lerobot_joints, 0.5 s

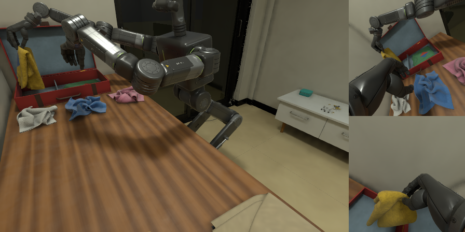R joints 115 33 -69 26 76 -62 -10, 767 -433 286, 26 0 -97, 97 0 26, 3, tips 13 35 124, 22 52 126, 3 53 126, -13 48 122, -28 49 109. L joints 100 13 -59 75 99 -72 -22, 545 -87 242, 3 -24 -97, -12 96 -24, 30, tips 15 -24 124, 21 -69 125, 4 -69 125, -12 -70 122, -28 -72 109. Torso joints 168. Base. Camera 652 851 471, -47 -72 -51, -84 54 0
{"right_j1.pos": 115.3, "right_j2.pos": 32.6, "right_j3.pos": -68.7, "right_j4.pos": 25.7, "right_j5.pos": 76.5, "right_j6.pos": -61.9, "right_j7.pos": -9.6, "right_grip.pos": 3, "right_thumb_x.pos": 12.8, "right_thumb_y.pos": 35.0, "right_thumb_z.pos": 124.2, "right_index_x.pos": 22.5, "right_index_y.pos": 52.4, "right_index_z.pos": 126.2, "right_middle_x.pos": 3.2, "right_middle_y.pos": 53.1, "right_middle_z.pos": 126.2, "right_ring_x.pos": -12.9, "right_ring_y.pos": 47.8, "right_ring_z.pos": 122.3, "right_little_x.pos": -27.6, "right_little_y.pos": 48.7, "right_little_z.pos": 109.3, "left_j1.pos": 99.5, "left_j2.pos": 13.2, "left_j3.pos": -58.6, "left_j4.pos": 75.4, "left_j5.pos": 99.4, "left_j6.pos": -72.0, "left_j7.pos": -21.7, "left_grip.pos": 32, "left_thumb_x.pos": 14.9, "left_thumb_y.pos": -24.1, "left_thumb_z.pos": 124.4, "left_index_x.pos": 21.1, "left_index_y.pos": -69.3, "left_index_z.pos": 125.5, "left_middle_x.pos": 3.7, "left_middle_y.pos": -69.4, "left_middle_z.pos": 125.3, "left_ring_x.pos": -12.4, "left_ring_y.pos": -70.0, "left_ring_z.pos": 121.9, "left_little_x.pos": -27.5, "left_little_y.pos": -71.7, "left_little_z.pos": 108.8, "t1.pos": 168.0, "forward.pos": 0.0, "left.pos": 0.0, "turn_left.pos": 0.0}

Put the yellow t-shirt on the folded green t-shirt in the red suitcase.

{"right_j1.pos": 108.6, "right_j2.pos": 36.7, "right_j3.pos": -71.8, "right_j4.pos": 33.6, "right_j5.pos": 78.9, "right_j6.pos": -51.0, "right_j7.pos": -5.6, "right_grip.pos": 0, "right_thumb_x.pos": 16.6, "right_thumb_y.pos": 53.4, "right_thumb_z.pos": 117.8, "right_index_x.pos": 20.3, "right_index_y.pos": 40.4, "right_index_z.pos": 121.4, "right_middle_x.pos": 4.1, "right_middle_y.pos": 45.9, "right_middle_z.pos": 122.6, "right_ring_x.pos": -12.7, "right_ring_y.pos": 47.7, "right_ring_z.pos": 121.6, "right_little_x.pos": -27.3, "right_little_y.pos": 48.9, "right_little_z.pos": 109.3, "left_j1.pos": 99.5, "left_j2.pos": 13.2, "left_j3.pos": -58.6, "left_j4.pos": 75.4, "left_j5.pos": 99.4, "left_j6.pos": -72.0, "left_j7.pos": -21.7, "left_grip.pos": 32, "left_thumb_x.pos": 15.0, "left_thumb_y.pos": -23.5, "left_thumb_z.pos": 124.0, "left_index_x.pos": 21.2, "left_index_y.pos": -69.8, "left_index_z.pos": 125.6, "left_middle_x.pos": 3.7, "left_middle_y.pos": -69.6, "left_middle_z.pos": 125.2, "left_ring_x.pos": -12.3, "left_ring_y.pos": -70.1, "left_ring_z.pos": 121.8, "left_little_x.pos": -28.2, "left_little_y.pos": -71.0, "left_little_z.pos": 109.5, "t1.pos": 167.9, "forward.pos": -0.1, "left.pos": 0.0, "turn_left.pos": 0.0}
